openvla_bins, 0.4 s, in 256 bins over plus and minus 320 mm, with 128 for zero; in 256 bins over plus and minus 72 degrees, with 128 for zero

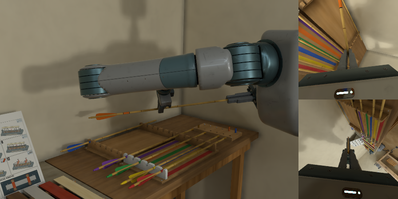R 380 -1 1456, -98 13 -13, 18 74 -65, 9. L 52 45 1420, -4 52 85, -17 -84 51, 7. Base. Camera 581, 0 -97 -23

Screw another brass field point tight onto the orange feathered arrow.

128 128 128 64 137 120 0 128 128 128 134 128 129 1 128 128 128
